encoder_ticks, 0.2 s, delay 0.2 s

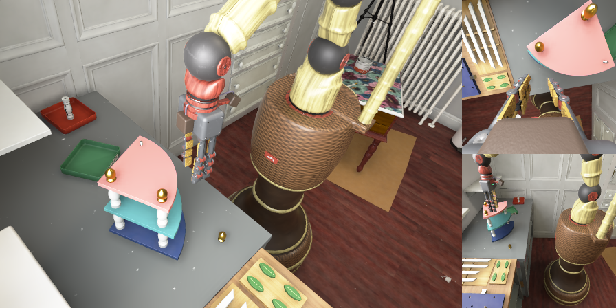R joints -2 12 26 84 -1 56 11, 632 21 1078, 3 -1 -100, -14 -99 1, 42. Torso joints 248. Base. Camera 997 371 1628, -59 -41 -70, -67 73 14
2024,2189,2347,3006,2040,2680,2168,42,248,0,0,2048

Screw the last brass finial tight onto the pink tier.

1985,2201,2411,3059,2047,2562,2111,42,248,0,0,2048
